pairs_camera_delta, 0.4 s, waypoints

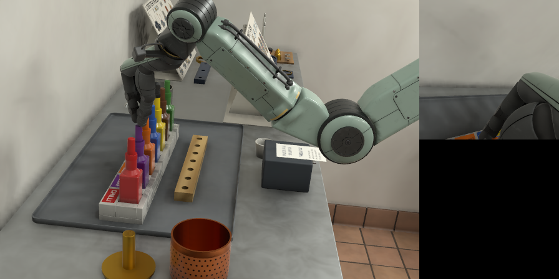R -143 -48 1088, -9 89 44, -62 -40 68, 0, tips 20 46 149, 22 63 151, 7 53 90, -13 48 80. Base. Camera 594, 6 -91 -40

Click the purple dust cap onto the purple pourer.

position x=-1 y=+17 z=+7 grip=+1 thumb thumb_x=+2 thumb_y=+18 thumb_z=-6 index index_x=+3 index_y=-17 index_z=-6 middle middle_x=+1 middle_y=+0 middle_z=-4 ring ring_x=+0 ring_y=+0 ring_z=-4 | base forward=+0 left=+0 turn_left=+0.0
